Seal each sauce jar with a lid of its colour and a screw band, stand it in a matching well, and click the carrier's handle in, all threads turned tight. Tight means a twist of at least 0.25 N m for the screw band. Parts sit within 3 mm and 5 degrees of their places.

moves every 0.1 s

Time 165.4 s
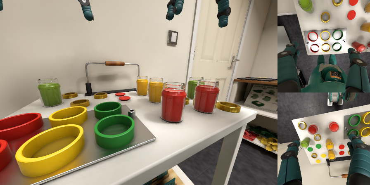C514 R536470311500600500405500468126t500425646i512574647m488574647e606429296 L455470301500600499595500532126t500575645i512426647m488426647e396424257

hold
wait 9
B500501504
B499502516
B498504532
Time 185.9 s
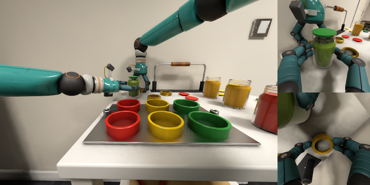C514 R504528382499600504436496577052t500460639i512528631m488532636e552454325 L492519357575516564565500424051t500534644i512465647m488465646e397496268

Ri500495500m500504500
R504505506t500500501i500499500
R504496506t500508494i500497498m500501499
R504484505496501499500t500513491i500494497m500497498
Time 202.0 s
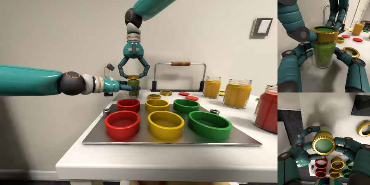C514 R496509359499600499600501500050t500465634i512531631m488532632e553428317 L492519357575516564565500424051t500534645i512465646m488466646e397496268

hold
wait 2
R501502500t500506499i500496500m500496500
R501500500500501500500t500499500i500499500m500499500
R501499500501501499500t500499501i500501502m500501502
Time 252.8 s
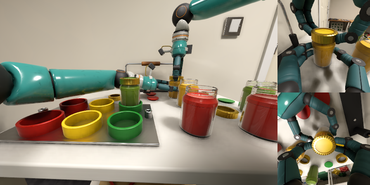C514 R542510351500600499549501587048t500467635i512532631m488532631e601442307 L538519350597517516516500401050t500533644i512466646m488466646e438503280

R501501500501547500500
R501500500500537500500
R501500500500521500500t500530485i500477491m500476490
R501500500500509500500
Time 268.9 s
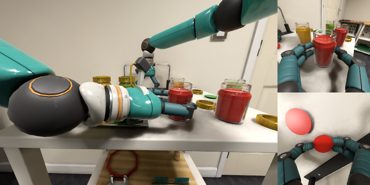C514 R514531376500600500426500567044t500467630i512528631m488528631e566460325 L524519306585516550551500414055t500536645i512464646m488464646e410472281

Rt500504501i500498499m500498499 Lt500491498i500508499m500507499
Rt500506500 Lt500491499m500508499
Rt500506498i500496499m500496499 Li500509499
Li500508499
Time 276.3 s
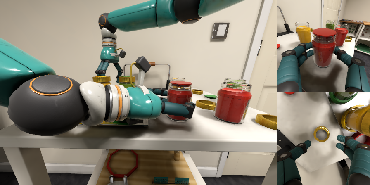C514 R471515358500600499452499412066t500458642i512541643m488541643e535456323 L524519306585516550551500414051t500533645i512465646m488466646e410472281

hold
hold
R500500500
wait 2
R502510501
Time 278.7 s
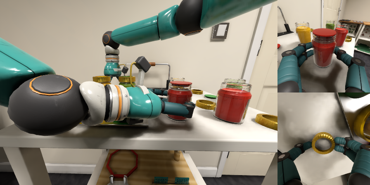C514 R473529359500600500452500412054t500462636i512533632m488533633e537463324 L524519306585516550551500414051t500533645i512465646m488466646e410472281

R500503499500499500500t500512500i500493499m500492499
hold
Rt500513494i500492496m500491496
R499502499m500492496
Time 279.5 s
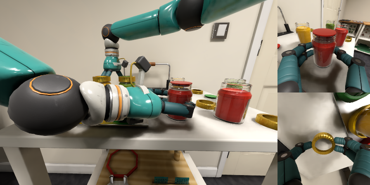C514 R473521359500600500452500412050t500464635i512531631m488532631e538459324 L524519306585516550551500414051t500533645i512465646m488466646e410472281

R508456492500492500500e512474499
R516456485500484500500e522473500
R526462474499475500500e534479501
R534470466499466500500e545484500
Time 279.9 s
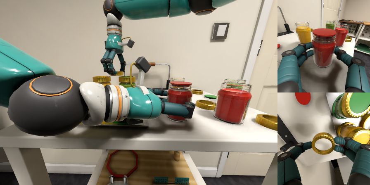C514 R480503352500600500473500404050t500464634i512531631m488532631e548449324 L524519306585516550551500414051t500533645i512465646m488466646e410472281

R540480460500460499500e550488498
R544488456500457499500e551494496
R545496455499455500500e551498493
R545503455499454500500e549500490
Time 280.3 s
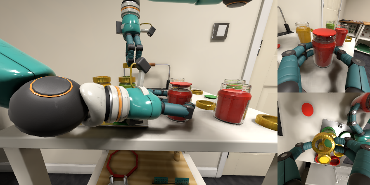C514 R497497334500600501535501406050t500464634i512531631m488532631e570446322 L524519306585516550551500414051t500533645i512465646m488466646e410472281

R545506454499454499500
R544508455499455499500
R542511457499458499500
R539512461499461500500
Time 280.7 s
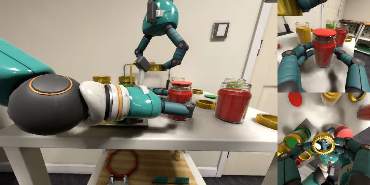C514 R516500315500600501585501447050t500464634i512531631m488532631e589447316 L524519306585516550551500414051t500533645i512465646m488466646e410472281

R533512467499467500500e533499481
R525510475499474500500e523498484
R513505486499486499500
hold
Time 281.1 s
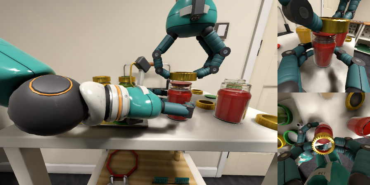C514 R527504304500600500598500483050t500464634i512531631m488532631e600447310 L524519306585516550551500414051t500533645i512465646m488466646e410472281

R500501500
R500501500500500500500
R500500500
hold
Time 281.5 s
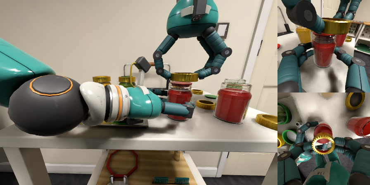C514 R527504303500600500599500483050t500464634i512531631m488532631e600447310 L524519306585516550551500414051t500533645i512465646m488466646e410472281

hold
Rt500512496i500494499m500492499
R500500501
R501501506
R502502511499500501500
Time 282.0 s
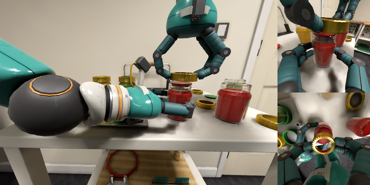C514 R527504304500600500599500483050t500465634i512532631m488532632e600447309 L524519306585516550551500414051t500533645i512465646m488466646e410472281

R501502510
R501502507499500500500
R500504503
R500505501
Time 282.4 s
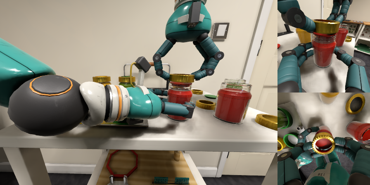C514 R527505308500600498599500483050t500465634i512532632m488533632e601448309 L524519306585516550551500414051t500533645i512465646m488466646e410472281

R500506500
R500507500
R500507500
R500506500500504501500
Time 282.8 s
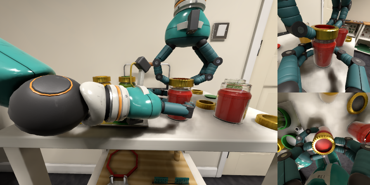C514 R527508308500600499599500483050t500465634i512532631m488532632e601449309 L524519306585516550551500414051t500533645i512465646m488466646e410472281

R500505500500524501500
R501504501500546500500
R501504500499557500500e502498498
R501504500499560500500e503495497
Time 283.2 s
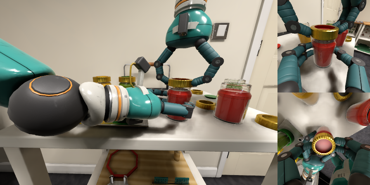C514 R527508307499600499575501434050t500465634i512532631m488532632e602449309 L524519306585516550551500414051t500533645i512465646m488466646e410472281

R501504500500560500500
R501503500500560500500
R501503501500560500500
R501504501500560500500
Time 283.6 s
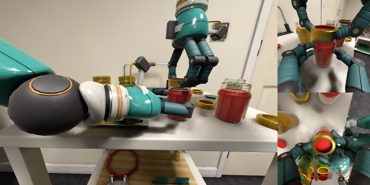C514 R527508307498600500497500400050t500465633i512532631m488533632e602448308 L524519306585516550551500414051t500533645i512465646m488466646e410472281

R501504500500560500500e498497500
R501503500500560500500e497496500
R500503501500560500500
R500504501499560500500
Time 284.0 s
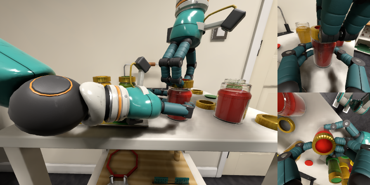C514 R527509307499600502421500438050t500465633i512532631m488533632e601447309 L524519306585516550551500414051t500533645i512465646m488466646e410472281

R501504501499560500500e496498501
R501503501500560500500e497495500
R500503501500560499500
R500504501499560500500
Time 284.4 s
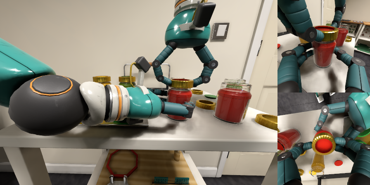C514 R527509307501600502402500520050t500465633i512532631m488533632e600445309 L524519306585516550551500414051t500533645i512465646m488466646e410472281

R501503501499560500500
R501503501500560500500e498497500
R500504502500560500500
R501503501499560500500
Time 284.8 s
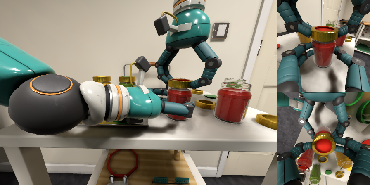C514 R527509307501600501453499588050t500465633i512532631m488533632e600444309 L524519306585516550551500414051t500533645i512465646m488466646e410472281

R501503502499560500500
R501504502499560500500e500497499
R501503501500560500500e500495498
R501503501500560500500
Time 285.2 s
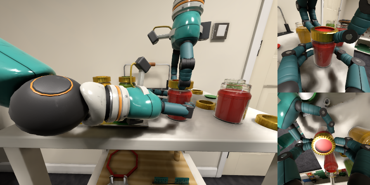C514 R527509308501600500538500593050t500465633i512532631m488532631e600443309 L524519306585516550551500414051t500533645i512465646m488466646e410472281

R501503501499560500500
R501503501499556500500
R501503501500536500500
R501503501500514500500
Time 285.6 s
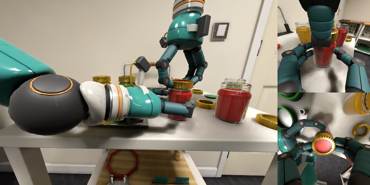C514 R527509308500600499590500544050t500465633i512532631m488532631e600443308 L524519306585516550551500414051t500533645i512465646m488466646e410472281

hold
hold
R501502500t500510496i500496500m500494499
R501500500t500503500i500498500m500498500
R501499500501500500500t500499501i500501501m500501501
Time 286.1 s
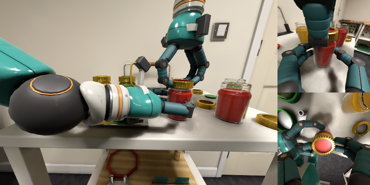C514 R527509308500600499591500542051t500464634i512532631m488533632e600443308 L524519306585516550551500414051t500533645i512465646m488466646e410472281

R500498500501497501500t500498502i500502503m500502503
R500497500501477501500t500497505i500504505m500503505
R500497500500456500500t500496506i500504507m500504507e501497499
R500498500500446500500t500496507i500506509m500506508
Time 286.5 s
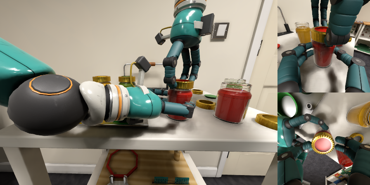C514 R527508308500600500565500576060t500460639i512537637m488537638e601442308 L524519306585516550551500414051t500533645i512465646m488466646e410472281

R500499500500444500500
R500500499500443500500t500499502i500503504
R500500499500443500500
R500500500500444500500t500501499e500500500
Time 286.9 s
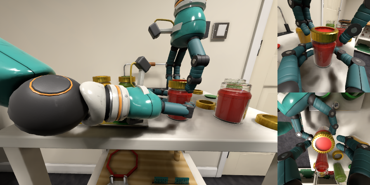C514 R527508307500600500487500599066t500458643i512541643m488541642e601444308 L524519306585516550551500414051t500533645i512465646m488466646e410472281

R500500500500444500500t500500499
R500500500500443500500
R500500500500444500500
R500500500500444500500
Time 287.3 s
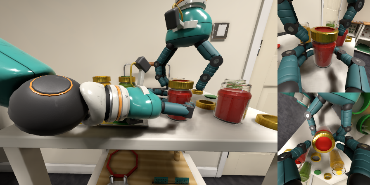C514 R527508307500600500418500558066t500458642i512541643m488541642e601445308 L524519306585516550551500414051t500533645i512465646m488466646e410472281

R500500500500443500500e501500500
R500500500500443500500
R500500500501444500500
R500501500500444500500
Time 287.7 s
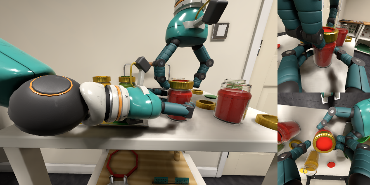C514 R527508307500600500402500478066t500458642i512541643m488541642e601446309 L524519306585516550551500414051t500533645i512465646m488466646e410472281

R500500500500444500500
R500500500500444500500e501501500
R499500500500444500500
R499500500500443500500 Lt500460483i500536487m500535488
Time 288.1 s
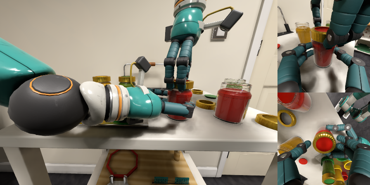C514 R527508308500600500451500413066t500458642i512541643m488541642e601447309 L524519306585516550551500414051t500533645i512465646m488466646e410472281

R500500500500443500500e500503501
R501500500501444500500
R500500500501444500500
R500500500500444500500e500501500
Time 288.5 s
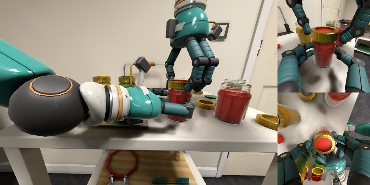C514 R527508308500600500532500405066t500458642i512541643m488541642e601449309 L524519306585516550551500414051t500534645i512465646m488466646e410472281

R500500500500447500500
R500500500500466500500
hold
hold
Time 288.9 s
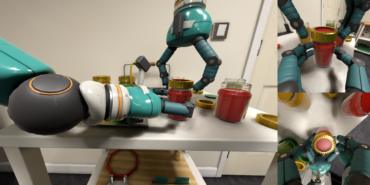C514 R527508308500600500566500425066t500458642i512541643m488541642e601449310 L524519306585516550551500414051t500534645i512465646m488466646e410472281

hold
Rt500505495i500492489m500491489
R500502500t500512489i500488488m500488489
R500503500t500511489m500490490
R499503500t500508492i500500497m500503502
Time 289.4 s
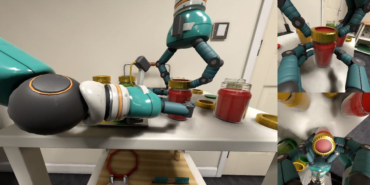C514 R527509307500600500566500425051t500464633i512532632m488533633e601449310 L524519306585516550551500414051t500534645i512465646m488466646e410472281

R499502500t500514498i500494501m500493500
R500502500500503500500t500522499i500484498m500482496
R501502500500522500500t500530494i500474492m500471488
R501502499500543500500
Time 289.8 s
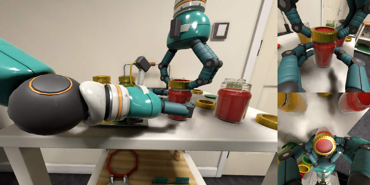C514 R527509308500600500548500413048t500467636i512532634m488533635e601449310 L524519306585516550551500414051t500534645i512465646m488466646e410472281

R500503499500553500500t500530485i500475486m500473484e500495499
R500503500499555500500t500530483
R500503500499556500500i500476487
R500502500498556500500t500530484m500475486
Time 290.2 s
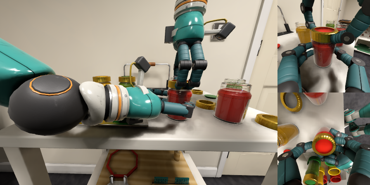C514 R527510307500600501471501404048t500467635i512532632m488532633e601448309 L524519306585516550551500414051t500534645i512465646m488466646e410472281

R499502500498556501500
R499501501499556501500
R500501501499556500500t500529487i500476489e500496499
R499501501499556501500
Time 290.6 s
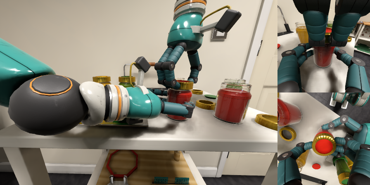C514 R527510307501600500410501456048t500467634i512532631m488532632e601448309 L524519306585516550551500414051t500533645i512465646m488466646e410472281

R499501501500555501500
R500501501500555501500
R500501502500555501500e500497498
R500501502500556501500
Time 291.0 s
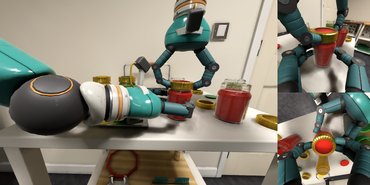C514 R527510307500600500406500535048t500466634i512531631m488532632e601447309 L524519306585516550551500414051t500533645i512465646m488466646e410472281

R500501502500556501500
R500501502500556501500
R500501502500556500500e502494498
R501501502501556500500
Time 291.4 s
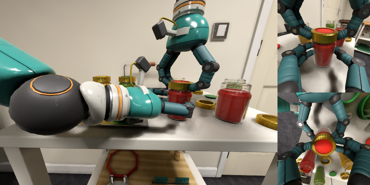C514 R527510307500600499461501592048t500466634i512531631m488532632e600445309 L524519306585516550551500414051t500534645i512465646m488466646e410472281

R501500502501556500500
R501500501501554500500t500530487i500477491m500476488
R501501501501547500500
R501501501501536500500
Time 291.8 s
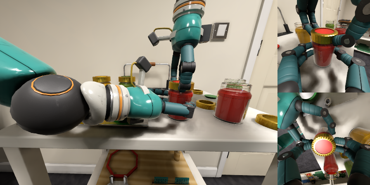C514 R527511307500600500531501595048t500466634i512531631m488532632e600445309 L524519305586516549550500413051t500533645i512465647m488465647e410472281

R501500501501521500500
Ri500479491m500476488 Li500538486m500537487
R502500501500504500500t500529488i500480492m500477489
hold
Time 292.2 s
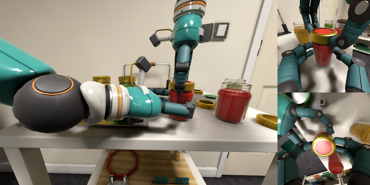C514 R527511307499600500541501591048t500466635i512530631m488532632e601445308 L524519305586516548548500412050t500532644i512464647m488465647e410472281

hold
Lt500470490i500530491m500529491
Rt500528488i500481492m500478489 Lt500489498i500511498m500510498
Lt500501500i500499500m500499500
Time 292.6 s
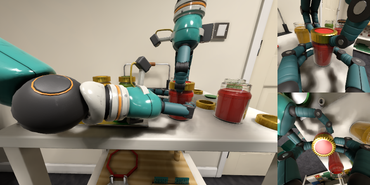C514 R527511308499600500542501591048t500466635i512531631m488532632e601445308 L524519305586516548549500413051t500533644i512464647m488465647e410472281

Rt500528489i500481493 Lt500502500i500498500m500498500
Lt500503500i500496500m500496500
Lt500503500i500495500m500495500
Lt500513500i500489500m500489500
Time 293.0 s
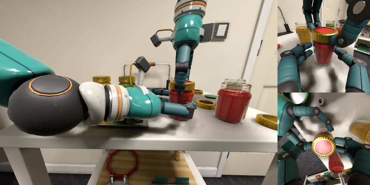C514 R527510308499600500543500590048t500466635i512531631m488532631e601445308 L524519306585516550551500414060t500537645i512461647m488461647e410472281

Lt500515501i500491500m500491500
Lt500511501
Lt500503501
Lt500499500
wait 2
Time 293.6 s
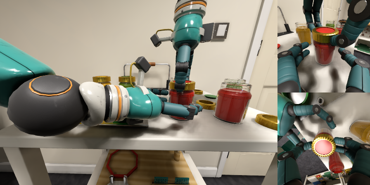C514 R527510308499600500543500590048t500466635i512531631m488532631e601445308 L524519306585516550551500414078t500548646i512453647m488453647e410472281

R499490500
R500477500
R500465500
R499459500e497484495
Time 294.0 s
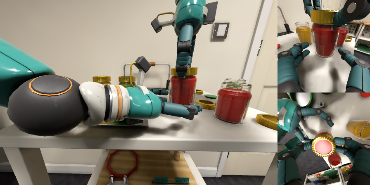C514 R527500307499600500543501590048t500466635i512531631m488532631e601442307 L524519306585516550551500414078t500548645i512453647m488453647e410472281

R493461502500500499500e491483500
R485468504500499499500
R471473508500498499500t500528488m500480492
R458476511500497500500t500529486i500480492
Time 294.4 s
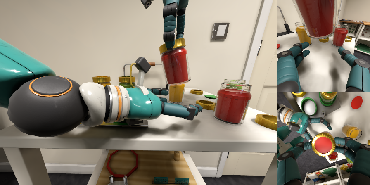C514 R518487310500600500542500591048t500466635i512531632m488530630e594436309 L524519306585516550551500414078t500548645i512453647m488453647e410472281

R451480513500496500500t500531485i500478491m500479492
R448484514501496500500
R448488514501496500500e447492512
R447491514500496500500e448493508
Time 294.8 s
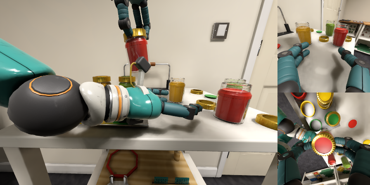C514 R496480316500600500536500593048t500466635i512531631m488530630e571432317 L524519306585516550551500414078t500548645i512453647m488453647e410472281

R447493514500496501500
R446494514501496501500
R447497514501496500500
R447499514501496500500
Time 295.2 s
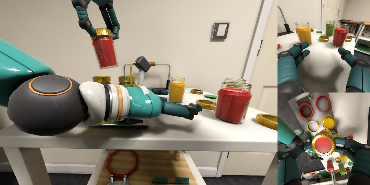C514 R473479323501600500530500595048t500466635i512531631m488530630e548432318 L524519306585516550551500414078t500548645i512453647m488453647e410472281

R447502515501496501500m500480493
R449505515501496501500e448505488
R458509512500496501500e455506488
R469514509
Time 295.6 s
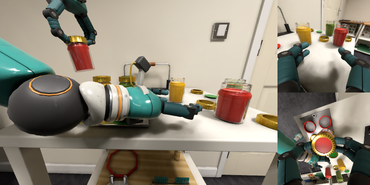C514 R453482328500600499525501597048t500466635i512531631m488531630e526435314 L524519306585516550551500414078t500548645i512453647m488453647e410472281

R483525506501499501500
R495535502
R500536501
R501530501
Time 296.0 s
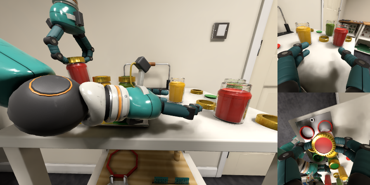C514 R450496329500600500524500597048t500466635i512531631m488531630e522442315 L524519306585516550551500414078t500548645i512453647m488453647e410472281

R500517500500500500500
hold
hold
hold
hold
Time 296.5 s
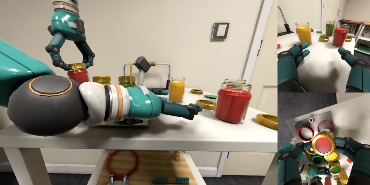C514 R450499329500600500524500597048t500466635i512531631m488531630e523444316 L524519306585516550551500414078t500548645i512453647m488453647e410472281

R495501503499500504500
R491503505497500507500t500531484m500480494
R492505505497500506500
R494507503
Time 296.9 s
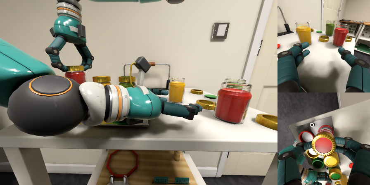C514 R447501331493600497524505597048t500466635i512531632m488531630e523447317 L524519306585516550551500414078t500548645i512453647m488453647e410472281

R497510501500500502500
R499511500500500501500e501502501
R501512500
R500512500
